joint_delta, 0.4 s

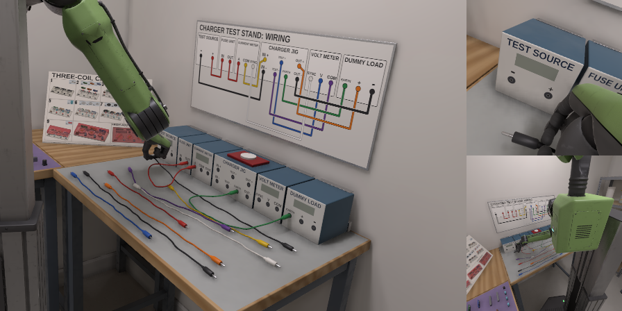R joints -13 35 96 -59 85, 420 -430 40, 24 11 -97, 43 -90 0, 0, tips 17 38 106, 20 54 108, 6 44 65, -10 41 58. Torso joints 873. Base. Camera -974 -258 536, 90 -30 -31, -29 -95 11

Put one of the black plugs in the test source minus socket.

R515494496472540500t500503498i500498498m500500500r500500500 B500500500
